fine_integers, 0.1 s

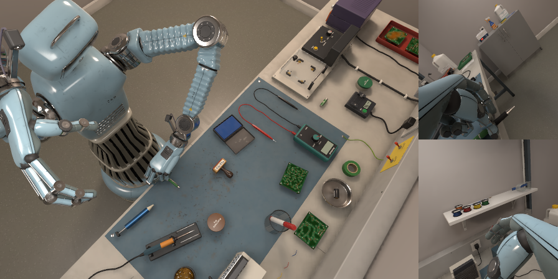R 460 -141 527, 48 57 -66, 73 -68 -5, 108, tips 16 23 126, 25 155 127, 7 155 127, -11 156 122, -28 156 103. L 403 -20 19, 5 -3 -100, -1 100 -3, 25, tips 17 -69 126, 25 -110 127, 7 -110 127, -9 -63 71, -20 -61 62. Camera 732 -122 968, -27 32 -91, 76 65 0
45971,-14107,52736,-23631,-10043,-10338,10800,1609,2281,12634,2491,15525,12730,654,15509,12730,-1140,15581,12246,-2802,15588,10297,40262,-1976,1854,-104,30915,-526,2464,1655,-6880,12595,2532,-10989,12731,664,-10999,12713,-947,-6292,7139,-2049,-6091,6210

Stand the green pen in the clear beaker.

45978,-14015,52734,-23643,-10048,-10339,10800,1608,2282,12634,2492,15526,12730,655,15507,12731,-1141,15580,12247,-2803,15589,10297,38625,-1975,1856,-241,30007,-1635,2489,1659,-6826,12597,2533,-11001,12736,659,-11042,12703,-957,-6290,7113,-2008,-6110,6212
